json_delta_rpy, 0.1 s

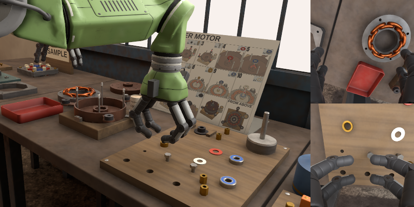R 443 -262 51, 0 1 -100, 20 -98 -1, 24, tips 18 -20 131, 18 20 131, -18 20 130, -18 -20 131. L 512 302 125, 0 0 -100, 48 -88 0, 126, tips 18 74 147, 18 -74 147, -18 -74 147, -18 74 147. Base. Camera 17 -644 307, 69 66 -30, 70 -71 6

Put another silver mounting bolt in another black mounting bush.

{"right": {"position": {"x": -2.6, "y": -5.1, "z": -1.9}, "rotation": {"roll": 0.0, "pitch": 0.0, "yaw": -1.3}}}
